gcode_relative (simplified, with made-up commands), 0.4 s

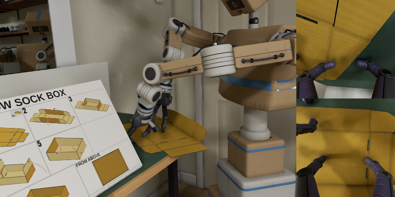R 434 -51 17, 25 4 -97, 16 -99 0, 100, tips 0 -59 146, 0 58 147. L 540 58 4, 16 -46 -87, 85 51 -11, 46, tips 0 32 130, 0 -31 131. Base. Camera 660 1043 379, -17 -96 -21, -98 18 -6

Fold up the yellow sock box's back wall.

T1 G91 G1 X0.0 Y0.0 Z0.0 A0.0 B0.0 C0.0 S96.6
T2 G91 G1 X-8.6 Y-1.1 Z1.1 A0.0 B0.0 C0.0 S45.5
